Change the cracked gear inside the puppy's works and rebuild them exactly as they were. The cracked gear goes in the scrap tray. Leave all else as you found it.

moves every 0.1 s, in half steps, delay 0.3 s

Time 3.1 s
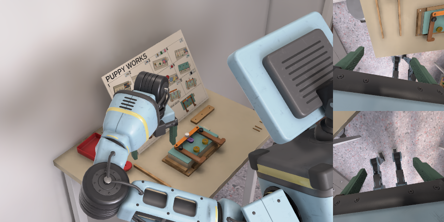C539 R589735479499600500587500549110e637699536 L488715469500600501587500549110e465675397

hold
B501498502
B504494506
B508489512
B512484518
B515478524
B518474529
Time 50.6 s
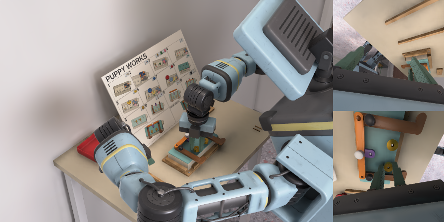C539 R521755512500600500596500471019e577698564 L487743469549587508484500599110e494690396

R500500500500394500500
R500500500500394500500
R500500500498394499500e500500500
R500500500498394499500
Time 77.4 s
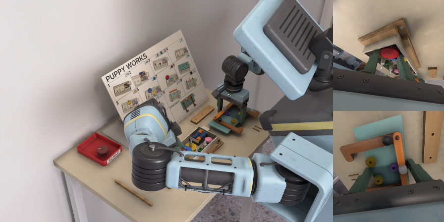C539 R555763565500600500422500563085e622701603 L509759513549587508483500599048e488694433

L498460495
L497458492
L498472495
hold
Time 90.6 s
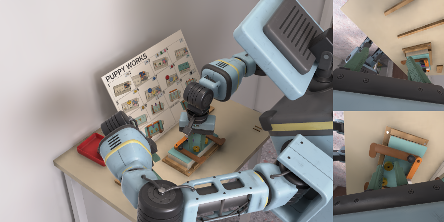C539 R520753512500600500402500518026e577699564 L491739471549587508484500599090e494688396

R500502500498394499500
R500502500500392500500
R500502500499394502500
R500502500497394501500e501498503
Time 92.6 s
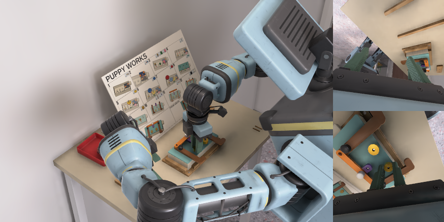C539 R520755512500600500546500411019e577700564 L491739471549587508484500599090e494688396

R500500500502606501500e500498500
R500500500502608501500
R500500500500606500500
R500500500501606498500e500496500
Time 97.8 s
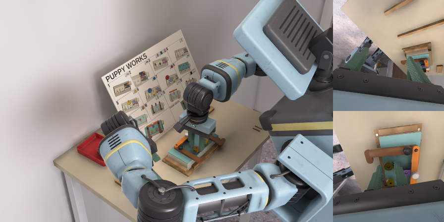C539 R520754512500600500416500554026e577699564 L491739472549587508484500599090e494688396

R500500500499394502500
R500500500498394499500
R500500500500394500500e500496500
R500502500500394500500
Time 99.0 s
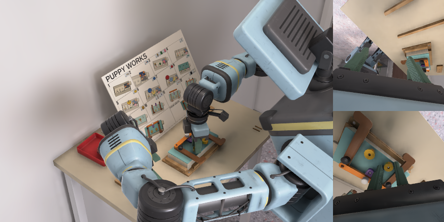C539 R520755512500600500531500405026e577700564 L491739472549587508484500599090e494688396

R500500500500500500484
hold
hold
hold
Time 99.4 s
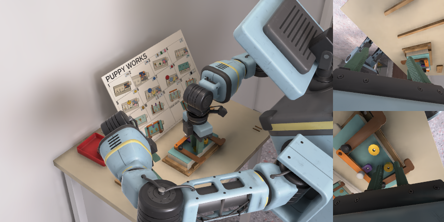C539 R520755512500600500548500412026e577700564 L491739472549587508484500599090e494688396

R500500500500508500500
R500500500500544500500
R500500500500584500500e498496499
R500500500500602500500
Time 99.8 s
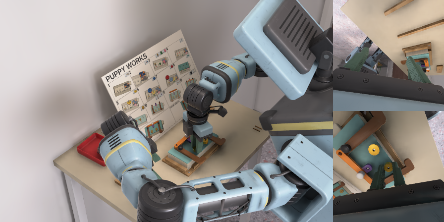C539 R520755512500600500548500412019e577700564 L491739471549587508484500599090e494688396

R500500500500606500500
R500500500502606501500e502498501
R500500500503606499500
R499500502501606498500
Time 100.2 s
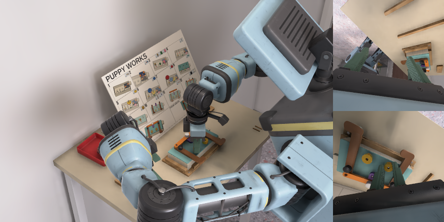C539 R520755512500600500489500401019e577700564 L491739471549587508484500599090e494688396

R499500502501606498500e500498500
R500500500502606501500
R500500500502608501500
R500500500501606498500e497498496
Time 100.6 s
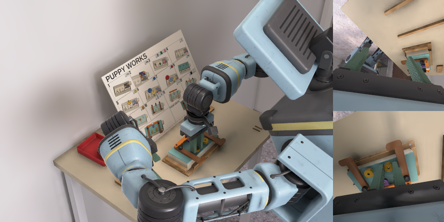C539 R520755512500600499422500437019e577701564 L491739471549587508484500599090e494688396

R500500500501606498500
R500500500501608498500
R500500500501608498500e502498501
R500500500501606498500
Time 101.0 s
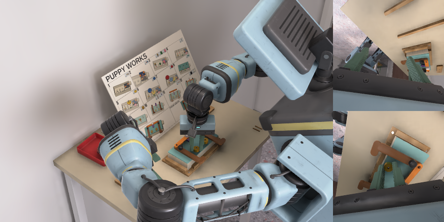C539 R520755512500600500401500510019e577700564 L491739472549587508484500599090e494688396

R500500500503606499500
R500500500502606501500e500498500
R500500500500606500500
R500500500500606500500
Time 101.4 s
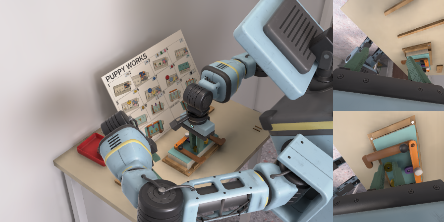C539 R520755512500600500437500578019e577700564 L491739471549587508484500599090e494688396

R500500500502606501500e500496500
R500500500502606501500
R500500500501606498500
R500500500501608498500e500498500
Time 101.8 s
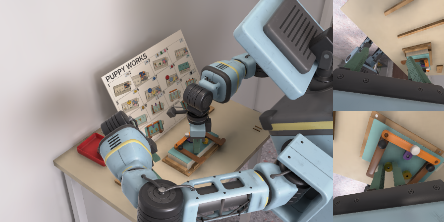C539 R520755512500600500501500600019e577701564 L491739471549587508484500599090e494688396

R500500500502606501500
R502500501502606501500
R500500500501606498500e502498501
R500500500501608498500
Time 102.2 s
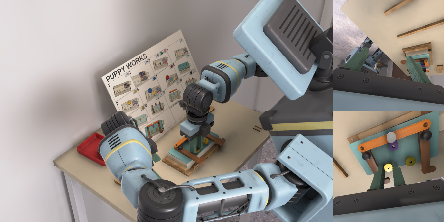C539 R520755512500600499578500563019e577700564 L491739472549587508484500599090e494688396

R500500500501600498500
R500500500500562500500
R500500500500524500500
hold
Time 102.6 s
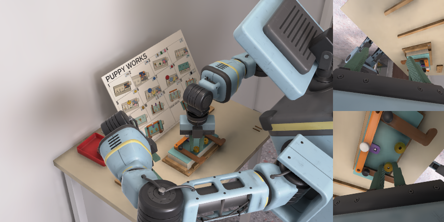C539 R520755512500600500600500499019e577700564 L491739472549587508484500599090e494688396

hold
R500500500500498500510
R500500500500498500507
hold
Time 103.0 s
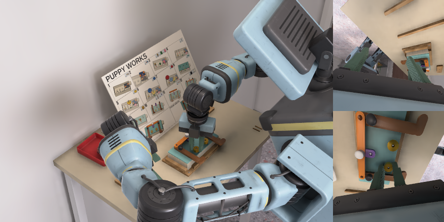C539 R520755512500600500596500471019e577701564 L491739471549587508484500599090e494688396

hold
R500500500500494500500
R500500500500458500500e500492500
R500498500500416500500
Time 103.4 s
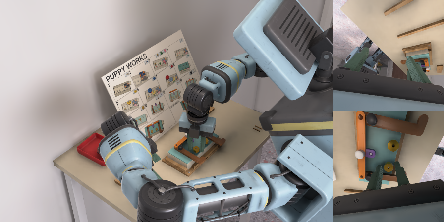C539 R520755512500600500596500472029e577701564 L491739471549587508484500599090e494688396

R500496500500396500500
R500496500498394499500
R500496500498396499500e500496500
R500496500500394500500
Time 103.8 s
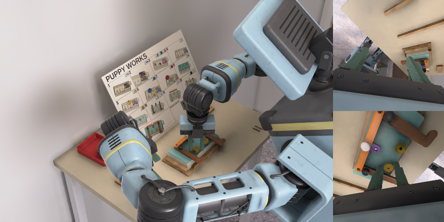C539 R520755512500600500600500502026e577700564 L491739472549587508484500599090e494688396

R500498500500392500500
R501500498498394499500
R500500500497394501500e503496504
R500500500499394502500
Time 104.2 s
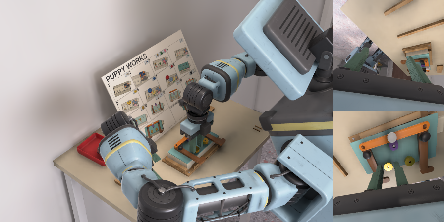C539 R520754512500600500561500579026e577699564 L491739472549587508484500599090e494688396

R500500500500394500500
R500504500500394500500
R499504502500394500500e500500500
R500504500500394500500
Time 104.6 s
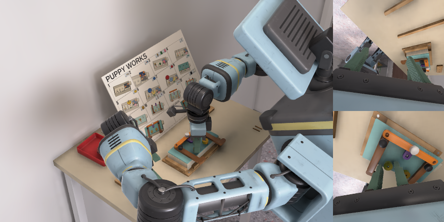C539 R520754512500600500488500599026e577699564 L491739472549587508484500599090e494688396

R500502500500394500500
R500504500498400499500
R500502500498438499500e498498499
R500502500500476500500
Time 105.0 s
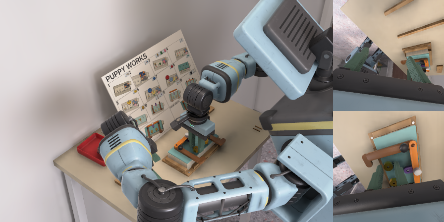C539 R520754512500600500421500562026e577700564 L491739472549587508484500599090e494688396

hold
R500500500500500500485
hold
hold
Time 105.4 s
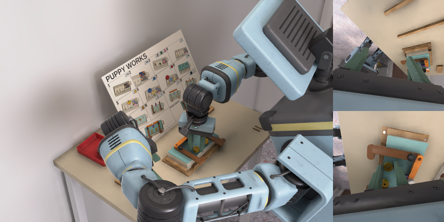C539 R520755512500600500404500528026e577700564 L491739472549587508484500599090e494688396

hold
R500500500500508500500
R500500500500544500500
R500500500500584500500
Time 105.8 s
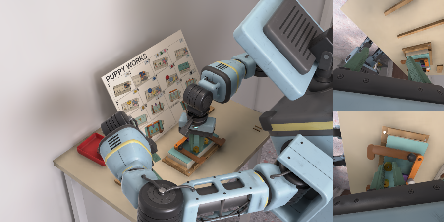C539 R520755512500600500404500528020e577700564 L491739472549587508484500599090e494688396

R500500500502602501500e500496500
R500500500502606501500
R500500500502606501500
R500500500500608500500e500498500
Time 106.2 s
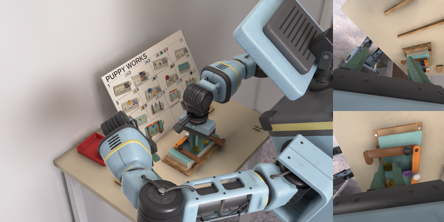C539 R520755512500600499423500564019e577701564 L491739472549587508484500599090e494688396

R500500500500606500500
R499500502503608499500
R499500502503608499500e497498496
R499500502502606501500
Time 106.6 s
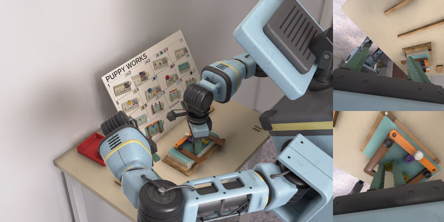C539 R520755512500600499491501600019e577700564 L491739471549587508484500599090e494688396

R499500502502606501500
R499500502502608501500e500498500
R500500500502606501500
R500500500500606500500
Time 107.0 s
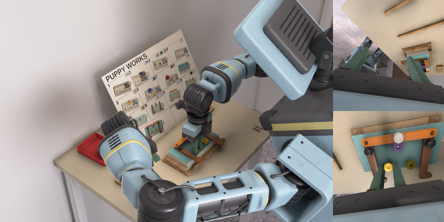C539 R520755512500600500564500577019e577700564 L491739471549587508484500599090e494688396

R500500500500608500500e498496499
R499500502501602498500
R499500502501566498500
R500500500500526500500
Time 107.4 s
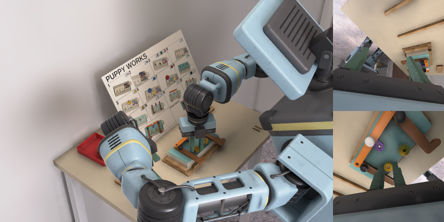C539 R520755511500600499599500510020e577701564 L491739471549587508484500599090e494688396

hold
hold
R500500500500502500510
R500500500500502500506
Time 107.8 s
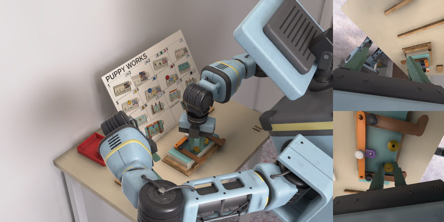C539 R520755512500600500596500472021e577700564 L491739472549587508484500599090e494688396

hold
hold
R500498500500492500500
R500492500500456500500
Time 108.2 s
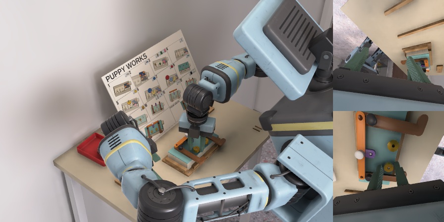C539 R520755512500600500596500471027e577700564 L491739472549587508484500599090e494688396

R500484500500416500500
R500482500499398502500e498486499
R502482501499394502500e501486503
R503488504498394499500e503492504
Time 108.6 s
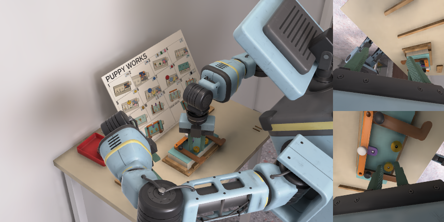C539 R520754512500600500600500492027e577700564 L491739472549587508484500599090e494688396

R504496506498394499500e504498506
R506500507500394500500
R507500508500394500500
R507498508500394500500
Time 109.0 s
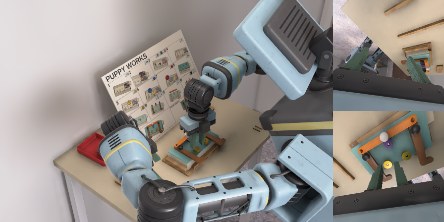C539 R521751512500600500576500565027e578698565 L491739471549587508484500599090e494688396

R506500510498394499503e505498509
R506502510498392499500e505496509
R507500508500394500500
R507500508500394500500
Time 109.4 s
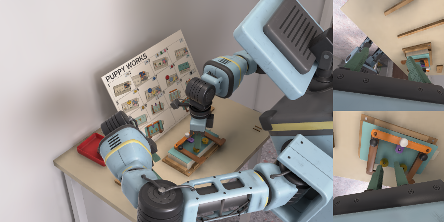C539 R522751514500600500508500600027e579699567 L491739472549587508484500599090e494688396

R507500508500394500500
R507500508498394499500e506498510
R506500507498394499500e508496511
R505500509499394502500e506498510
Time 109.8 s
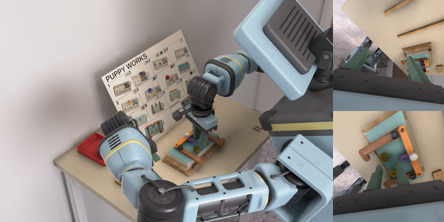C539 R524751516500600500435500576030e580699569 L491739471549587508484500599090e494688396

R507500508499394502500e506502510
R507500508500394500500e504502506
R507500508500394500500e504500506
R507502508500394500500e506500510
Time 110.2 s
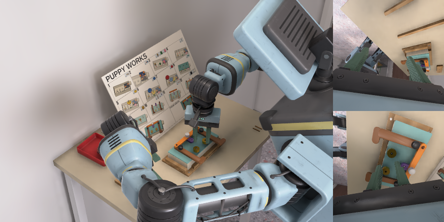C539 R525751518500600500400500507030e581699571 L491739471549587508484500599090e494688396

R506500510498394499503e506500510
R506500510498394499500e508500511
R506500507500394500500
R506502507500394500500
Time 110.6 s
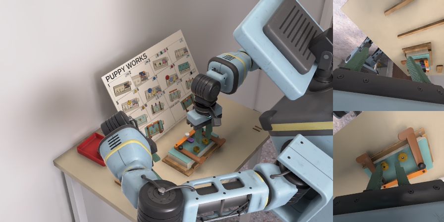C539 R527751519500600500424500435031e582699573 L491739472549587508484500599090e494688396

R506506505500394500500
R505514504497392501500
R501522503497400501500e503508504
R499518502500438500500
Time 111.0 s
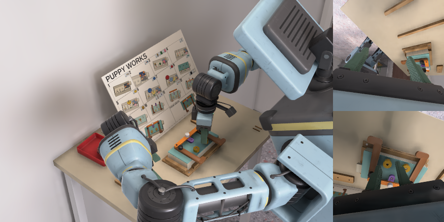C539 R528751521500600500492500400033e584699574 L491739471549587508484500599090e494688396

hold
R501500498500496500500
hold
hold
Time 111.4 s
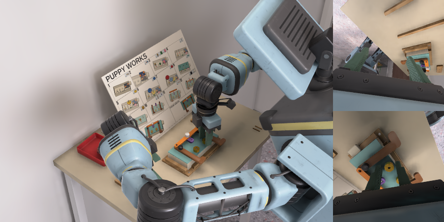C539 R528754522500600500548500412033e584701575 L491739472549587508484500599090e494688396

hold
R499500497500500500478
hold
hold
hold
